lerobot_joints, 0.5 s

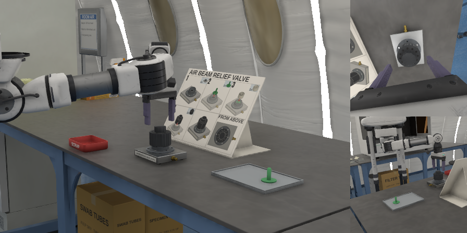R joints 8 97 -85 81 -84 96 142, 731 320 133, 0 0 -100, -92 -38 0, 92. Torso joints 644. Base. Camera 231 -1321 464, 31 93 -18, 95 -32 0
{"j1.pos": 7.9, "j2.pos": 96.5, "j3.pos": -85.4, "j4.pos": 81.4, "j5.pos": -84.2, "j6.pos": 95.6, "j7.pos": 141.6, "grip.pos": 84, "t1.pos": 643.7, "forward.pos": 0.0, "left.pos": 0.0, "turn_left.pos": 0.0}

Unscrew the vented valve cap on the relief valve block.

{"j1.pos": 9.3, "j2.pos": 92.0, "j3.pos": -88.5, "j4.pos": 83.8, "j5.pos": -88.1, "j6.pos": 91.7, "j7.pos": 142.2, "grip.pos": 54, "t1.pos": 641.8, "forward.pos": 0.1, "left.pos": 0.0, "turn_left.pos": 0.0}
